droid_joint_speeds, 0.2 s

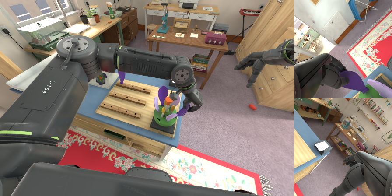R joints -9 122 17 120 -86 50 -134, 476 -310 331, 0 0 -100, 100 0 0, 81, tips 13 -10 103, 18 89 104, 3 90 105, -11 90 102, -24 88 86. L joints 98 8 -99 97 103 -51 -19, 400 -140 195, 8 9 -99, 22 97 11, 7, tips 12 -29 105, 19 -49 106, 5 -49 105, -8 -36 47, -18 -35 43. Torso joints 736. Base. Head 7 52. Camera 129 7 589, 61 8 -79, 12 -99 0

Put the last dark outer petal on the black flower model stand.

[0.00, 0.00, 0.00, 0.00, 0.00, 0.00, 0.00, 0.00, 0.000, 0.000, 0.000, 0.000, 0.000, 0.000, 0.000, 0.000, 0.000, 0.000, 0.000, 0.000, 0.000, 0.000, 0.000, 0.19, 0.02, 0.11, 0.03, 0.12, -0.11, 0.17, 0.80, 0.000, 0.000, 0.000, 0.005, 0.002, 0.000, 0.000, 0.000, 0.000, 0.000, 0.010, 0.022, 0.000, 0.006, 0.012, 0.000, 0.000, 0.000, 0.00, 0.00, 0.00]
